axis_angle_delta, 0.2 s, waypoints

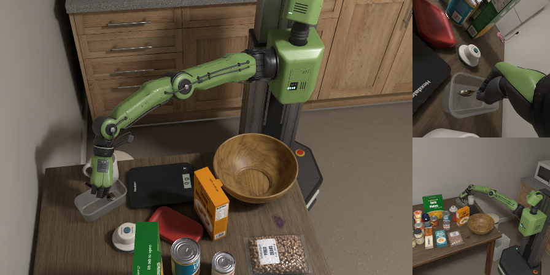R 490 -743 63, 1 -27 -96, 100 -1 1, 0, tips 14 41 124, 17 51 125, 7 44 68, -10 40 60. Camera 1406 -569 1255, -68 12 -72, 15 99 2

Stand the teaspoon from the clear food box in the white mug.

position: 0.0 0.0 2.7; thumb: 0.1 0.5 -0.1; index: 0.1 -0.5 -0.1; middle: 0.0 0.0 -0.2; ring: 0.0 0.0 -0.1
